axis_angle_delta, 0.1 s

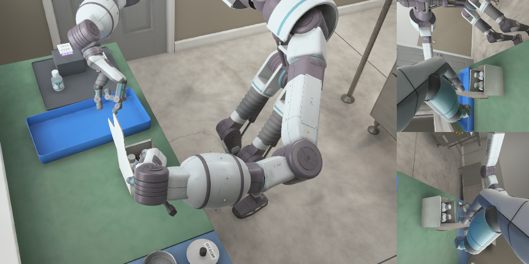R 723 38 237, 44 48 -76, -69 72 6, 20, tips 21 30 153, 23 87 155, 9 54 93. L 747 338 234, 34 -55 -76, 80 60 -7, 20, tips 22 -30 153, 23 -86 155, 9 -54 93. Base. Camera 1002 1073 1234, -36 -58 -73, -87 48 5

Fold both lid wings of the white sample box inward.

right position: 0.1 0.3 -0.6; thumb: 0.0 0.0 0.0; index: 0.0 0.0 0.0; middle: 0.0 0.0 0.0
left position: 0.0 -0.3 -0.5; gripper: 2.0; thumb: 0.0 0.0 0.1; index: 0.0 0.0 0.0; middle: 0.0 0.0 0.1
base: 0.0 0.0 0.0
